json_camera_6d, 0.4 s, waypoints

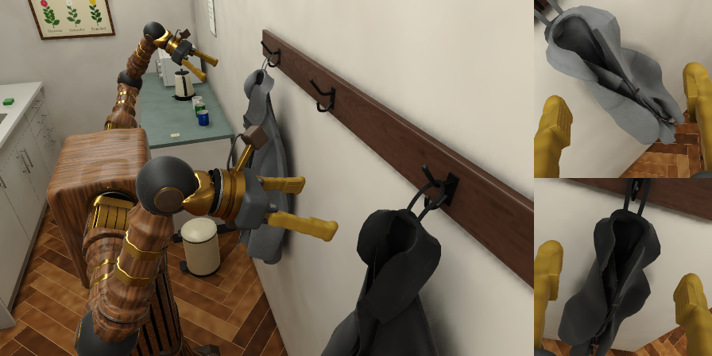R 64 41 518, 89 15 43, 29 53 -80, 99. L -204 -380 1223, 83 51 20, -24 67 -71, 99. Camera 2003, 0 -83 -55
{"right": {"position": [0.064, 0.041, 0.518], "rotation": [0.350, -0.835, -0.424, 0.294, 0.528, -0.797], "gripper": 0.099}, "left": {"position": [-0.204, -0.380, 1.223], "rotation": [0.497, -0.539, -0.680, -0.242, 0.667, -0.705], "gripper": 0.099}}

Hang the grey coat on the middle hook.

{"right": {"position": [0.147, 0.018, 0.534], "rotation": [0.354, -0.835, -0.422, 0.294, 0.528, -0.797], "gripper": 0.060}, "left": {"position": [-0.198, -0.414, 1.204], "rotation": [0.382, -0.724, -0.574, 0.046, 0.635, -0.771], "gripper": 0.060}}
